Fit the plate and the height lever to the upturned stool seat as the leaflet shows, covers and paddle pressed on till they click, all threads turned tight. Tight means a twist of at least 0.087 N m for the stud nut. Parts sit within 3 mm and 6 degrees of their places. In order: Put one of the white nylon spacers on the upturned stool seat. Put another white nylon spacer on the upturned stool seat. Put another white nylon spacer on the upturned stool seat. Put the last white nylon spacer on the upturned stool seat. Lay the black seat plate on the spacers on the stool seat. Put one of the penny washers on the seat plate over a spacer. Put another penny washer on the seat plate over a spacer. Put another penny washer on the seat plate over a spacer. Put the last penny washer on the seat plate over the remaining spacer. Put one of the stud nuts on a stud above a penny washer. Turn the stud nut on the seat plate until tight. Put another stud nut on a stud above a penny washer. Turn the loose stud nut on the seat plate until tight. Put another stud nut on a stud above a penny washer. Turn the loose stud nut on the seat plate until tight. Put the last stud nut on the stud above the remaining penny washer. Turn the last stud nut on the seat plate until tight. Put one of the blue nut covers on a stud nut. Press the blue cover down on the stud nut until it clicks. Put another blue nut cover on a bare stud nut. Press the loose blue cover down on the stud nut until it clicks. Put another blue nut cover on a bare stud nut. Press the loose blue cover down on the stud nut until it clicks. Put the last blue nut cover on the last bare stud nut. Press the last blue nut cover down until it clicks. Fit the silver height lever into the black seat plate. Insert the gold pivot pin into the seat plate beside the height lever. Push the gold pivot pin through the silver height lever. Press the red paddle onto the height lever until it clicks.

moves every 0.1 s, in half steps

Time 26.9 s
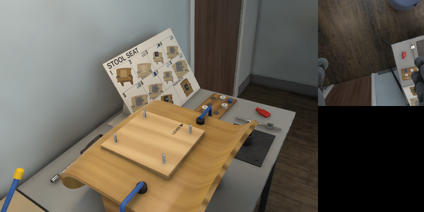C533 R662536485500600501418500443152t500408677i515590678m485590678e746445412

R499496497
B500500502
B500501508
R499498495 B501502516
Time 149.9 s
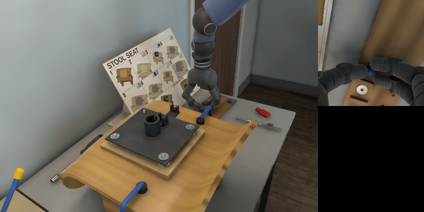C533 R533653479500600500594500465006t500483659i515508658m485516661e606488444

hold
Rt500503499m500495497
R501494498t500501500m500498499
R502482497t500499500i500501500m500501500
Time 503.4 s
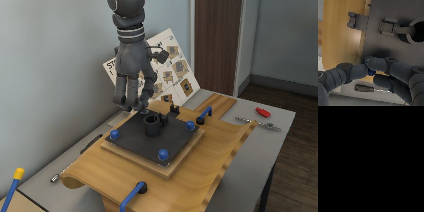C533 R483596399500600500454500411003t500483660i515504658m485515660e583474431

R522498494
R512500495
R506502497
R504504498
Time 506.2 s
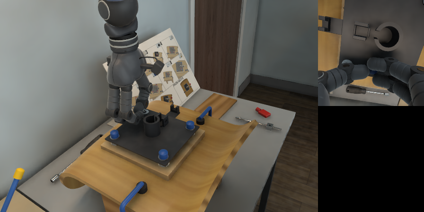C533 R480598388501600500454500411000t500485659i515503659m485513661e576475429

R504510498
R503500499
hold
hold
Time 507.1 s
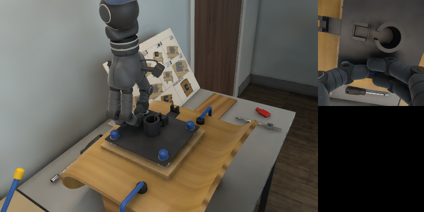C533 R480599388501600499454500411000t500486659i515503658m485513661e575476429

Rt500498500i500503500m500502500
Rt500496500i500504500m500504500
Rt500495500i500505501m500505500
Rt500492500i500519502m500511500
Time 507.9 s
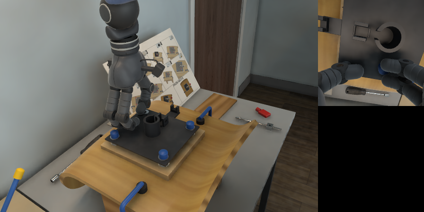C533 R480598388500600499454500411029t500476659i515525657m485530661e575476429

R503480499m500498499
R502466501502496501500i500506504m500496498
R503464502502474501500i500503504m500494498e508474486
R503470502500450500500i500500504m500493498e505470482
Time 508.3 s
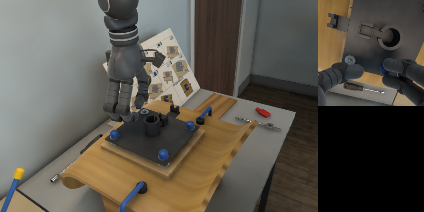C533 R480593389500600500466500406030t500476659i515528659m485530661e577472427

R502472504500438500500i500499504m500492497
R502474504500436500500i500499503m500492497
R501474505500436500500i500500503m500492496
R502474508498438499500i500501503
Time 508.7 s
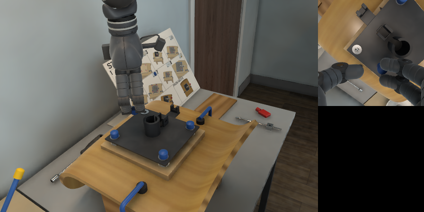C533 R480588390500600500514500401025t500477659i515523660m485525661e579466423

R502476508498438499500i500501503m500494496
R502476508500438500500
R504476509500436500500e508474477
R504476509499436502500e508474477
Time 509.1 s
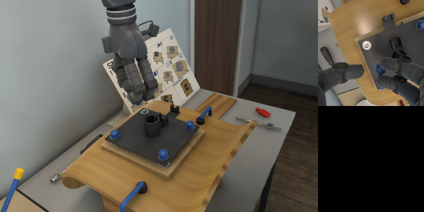C533 R480583393500600500557500418023t500477659i515524663m485520657e582460419

R503478511499438502500i500500499m500500501
R503478511500438500500i500498498m500501502
R503478511500436500500i500498498m500502503e503506506
R503476511500436500500i500499498e505510512
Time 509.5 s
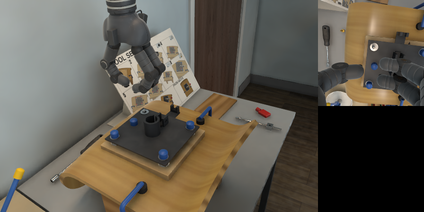C533 R480580395500600500586500448023t500477659i515523661m485521659e584456416

R502478513500436500500m500501501e503500502
R501476510500438500500e502508508
R502476508500438500500e502508508
R501480510500438500500
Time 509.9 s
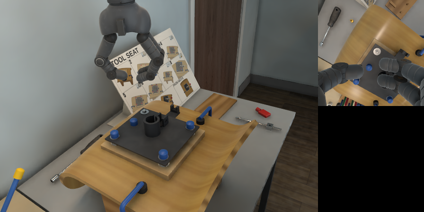C533 R480575398500600500600500499023t500477659i515522660m485522660e586456417

R497492501500436500500e491502499
R496504491500436500500e485520514
R495514488500438500500e482514508
R497516489500436500500
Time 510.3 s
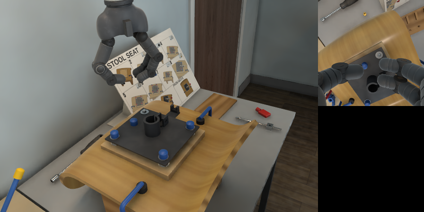C533 R478576397500600500592500540023t500477659i515522660m485522660e584457417

R499514486500436500500
R500514484500438500500
R499514486499438502500
R500516488497438501500e485524519
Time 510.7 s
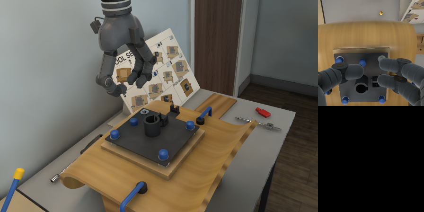C533 R477581394500600500559500581023t500477659i515522660m485522660e581454413

R500518488498436499500e483530522
R498518487500436500500
R500516484500436500500
R499514481499440502500
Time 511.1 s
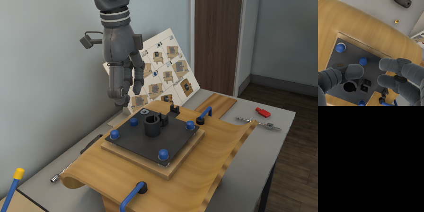C533 R477585391501600500515500599023t500477659i515522660m485522660e578456413

R500518484499454502500
R499520486500470500500
R499512490500486500500
hold
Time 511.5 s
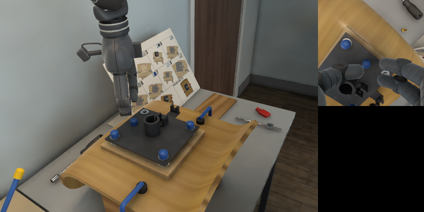C533 R476589389501600500495500600023t500477659i515522660m485522660e575455412

hold
R505496499
hold
hold
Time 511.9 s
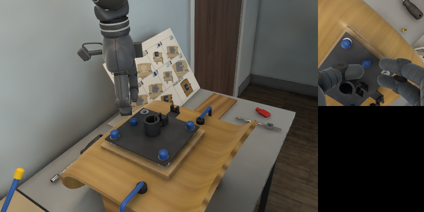C533 R476589389501600500495500600023t500477659i515522660m485522660e576455412

R504512493499506502500
R504528489499514502500
R506536490500514500500
R505532491500510500500
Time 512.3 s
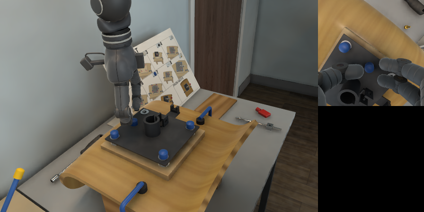C533 R477595387501600500503500600023t500477659i515522660m485522660e574459414

R504526493499506502500
R503516495
R504506498
hold
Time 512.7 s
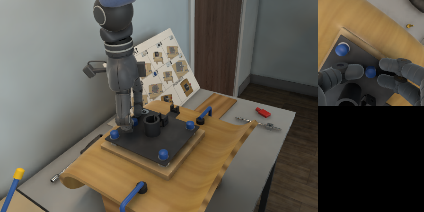C533 R477599387500600499505501600023t500477659i515522660m485522660e572461416

hold
Rt500504500i500496500m500495500
Rt500505500i500495500
Ri500495500m500495500
Rt500503500i500495500m500495500
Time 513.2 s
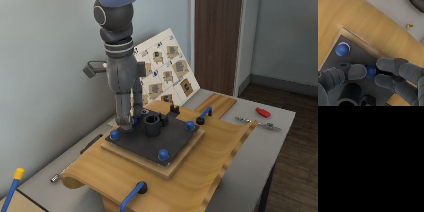C533 R477599387500600499505501600014t500481659i515518660m485518660e572461416

Rt500503500i500495500m500495500
Rt500503500i500495500m500495500
Rt500499499i500495500m500499499
Ri500495500
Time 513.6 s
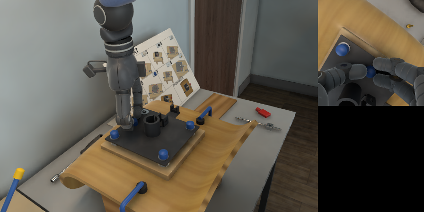C533 R477599387500600499505501600009t500481659i515512660m485515661e572461416

Rt500499499i500495500m500500499
Rt500502500i500500499m500499500
Rt500504499i500500499m500497499
Rt500506498i500499499m500495498
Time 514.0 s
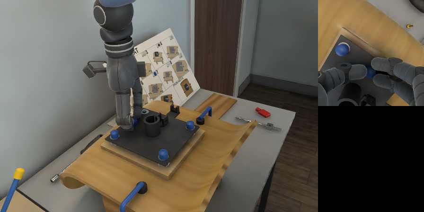C533 R477599387500600499505501600008t500482659i515509659m485515661e572461416

Ri500498499
R503486499m500494497
R506476501502504501500
R515472511502516501500
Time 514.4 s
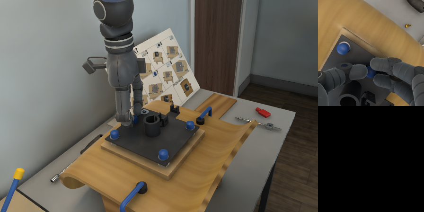C533 R477596387499600500508500600006t500483659i515508658m485516661e574460416

R524474518500530500500
R530480524500542500500
R532488525501550498500
R532494528501554498500
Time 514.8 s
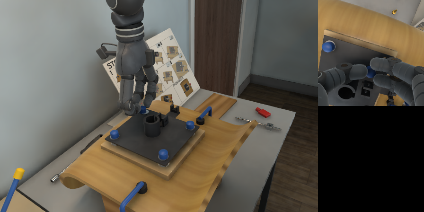C533 R483593393500600500540501592006t500483659i515508658m485516661e581461420

R531498527500552500500
R526506522500540500500
R522512515501524498500
R511510504503510499500
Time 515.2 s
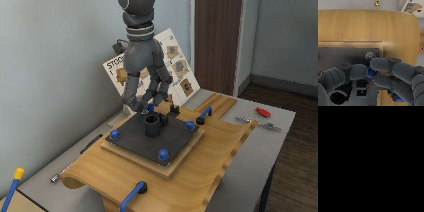C533 R488595397500600499562501579006t500483659i515508658m485516661e587465425

R504502500
hold
hold
hold
hold
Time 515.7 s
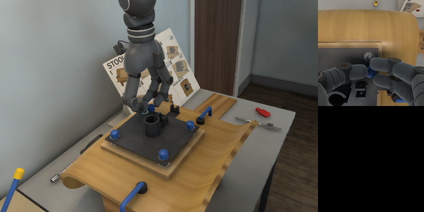C533 R488595397500600500562500579006t500483659i515508658m485516661e587465425

R491500504
R481500510
R478502510
R483500509
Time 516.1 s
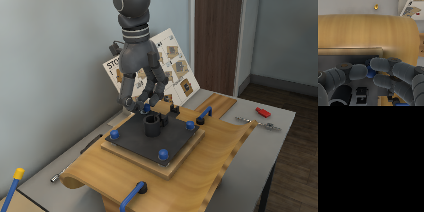C533 R484596399500600500562500579006t500483659i515508658m485516661e584466425

R494500503
R500500500
R503502499
R503502499
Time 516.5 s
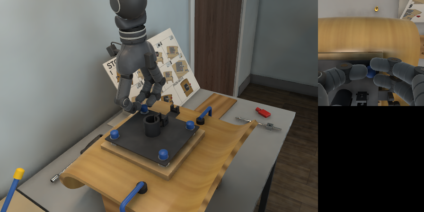C533 R483597400500600500562500579006t500483659i515508658m485516661e583466425

R503502499
R502502497
hold
hold
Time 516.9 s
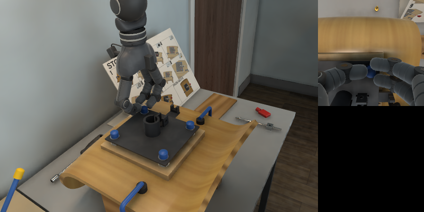C533 R483598400500600500562500579006t500483659i515508658m485516661e582467425

R503498499
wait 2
Rt500502499m500496498
Rt500499500m500499500
Rt500498500i500502500m500502500
Rt500497500i500503500m500503500
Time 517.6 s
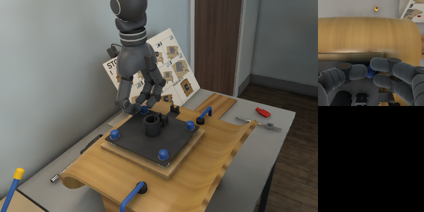C533 R483598400500600500562500579007t500482659i515508658m485516661e582467425

Rt500496500i500505500m500505500
Rt500495500i500511501m500506500
Ri500510501m500504499
Rt500499499i500508501m500502499
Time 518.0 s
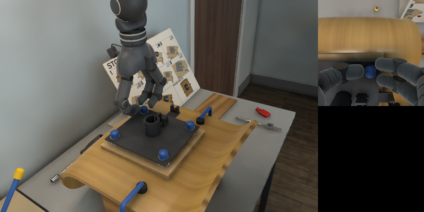C533 R483598400500600500562500579020t500477659i515518659m485522661e582467425

Ri500504501
hold
R503494499
R503490499t500500501
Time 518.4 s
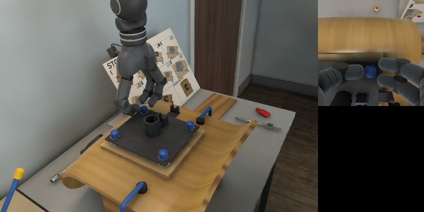C533 R483598400500600500562500579022t500477658i515521660m485522660e582467425

R504484498
R502480497
R509482501
R517490507
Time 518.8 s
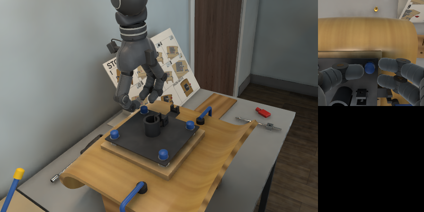C533 R484595400500600500562500579022t500477659i515521660m485522660e584465424

R524496511498500499500
R527498513
R522502510
R511504504
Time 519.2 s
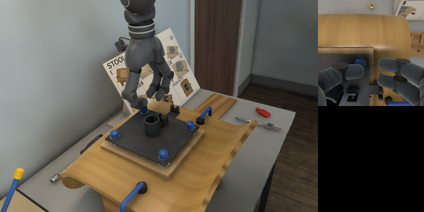C533 R488596403500600499562501579022t500477659i515521660m485522660e588466426

R503508499
R501512498
R503514499
R504520500
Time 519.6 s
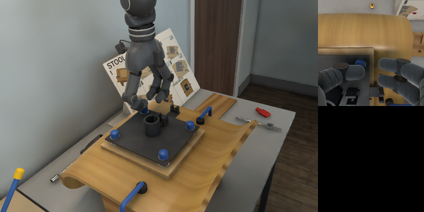C533 R488597403500600499562501579021t500478656i515521660m485522660e588467427

R504524500
R503526502t500497504
R503526502t500497506
R505526503t500496507
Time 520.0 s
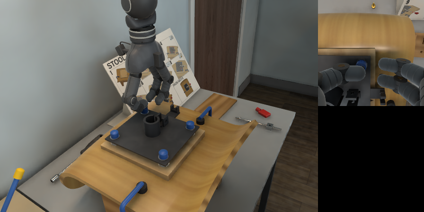C533 R488598402499600498561502579019t500480653i515521660m485522660e588468428

R507520504t500495508
R507510504t500494509
R505500503t500494510
R504490500t500494510
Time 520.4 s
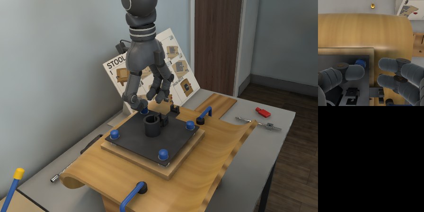C533 R488597403499600498562502579021t500478658i515521660m485522660e589468427

R504480500
R503470499
R502460497t500497502
R503454495t500502496
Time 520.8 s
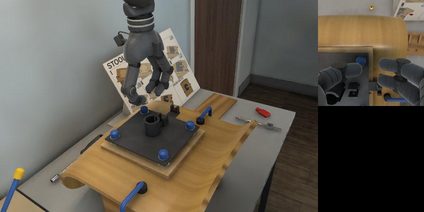C533 R488591403500600499562501579026t500473664i515521660m485522660e590464425

R505462496t500504495
R503480499t500503495
hold
hold
